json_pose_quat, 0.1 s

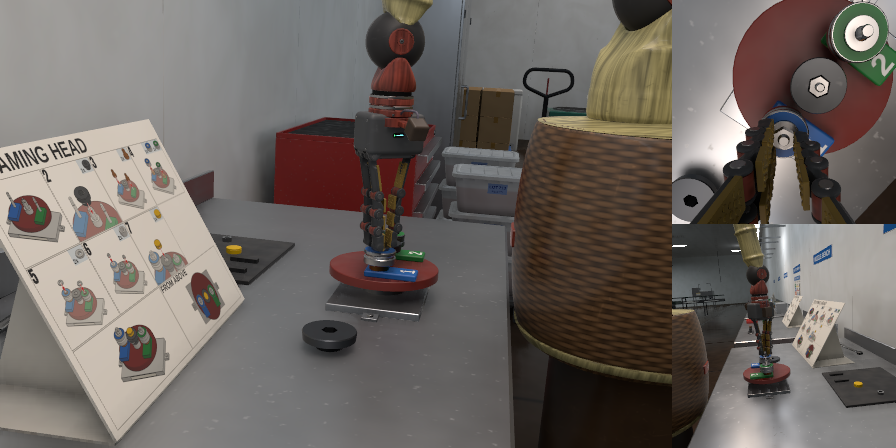R 394 120 115, 0 -1 -100, -80 -60 1, 15. Camera 264 1150 373, 19 -95 -23, -98 -20 5
{"arm": {"position": [0.394, 0.120, 0.115], "rotation": [0.003, 0.895, -0.445, 0.001], "gripper": 0.015}}

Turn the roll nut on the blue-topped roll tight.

{"arm": {"position": [0.396, 0.121, 0.115], "rotation": [-0.002, 0.837, -0.547, 0.002], "gripper": 0.007}}
